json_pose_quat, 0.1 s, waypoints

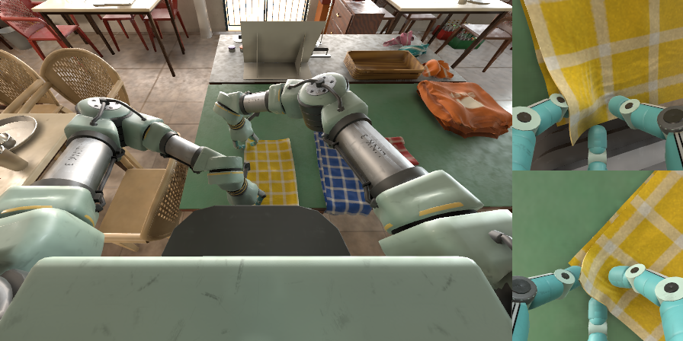R 585 39 825, 23 -19 -95, -95 -24 -18, 25, tips 0 -21 147, 18 10 147, -17 10 147. L 302 15 825, 0 -24 -97, 36 -91 22, 24, tips 0 20 147, 17 -10 147, -17 -10 147. Base. Head 0 58. Camera 96 1 1389, 53 0 -85, 0 -100 0
{"right": {"position": [0.585, 0.039, 0.825], "rotation": [0.002, 0.772, -0.618, 0.150], "gripper": 0.025, "thumb": [0.000, -0.021, 0.147], "index": [0.018, 0.010, 0.147], "middle": [-0.017, 0.010, 0.147]}, "left": {"position": [0.302, 0.015, 0.825], "rotation": [0.118, 0.976, 0.182, -0.022], "gripper": 0.024, "thumb": [0.000, 0.020, 0.147], "index": [0.017, -0.010, 0.147], "middle": [-0.017, -0.010, 0.147]}, "base": [0.000, 0.000, 0.000], "head": [-0.001, 1.012]}

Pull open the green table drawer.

{"right": {"position": [0.587, 0.047, 0.824], "rotation": [-0.049, 0.776, -0.621, 0.099], "gripper": 0.028, "thumb": [0.000, -0.023, 0.147], "index": [0.019, 0.011, 0.147], "middle": [-0.019, 0.011, 0.147]}, "left": {"position": [0.301, 0.027, 0.825], "rotation": [0.027, 0.988, 0.152, -0.006], "gripper": 0.030, "thumb": [0.000, 0.023, 0.147], "index": [0.019, -0.011, 0.147], "middle": [-0.020, -0.011, 0.146]}, "head": [-0.003, 1.010]}
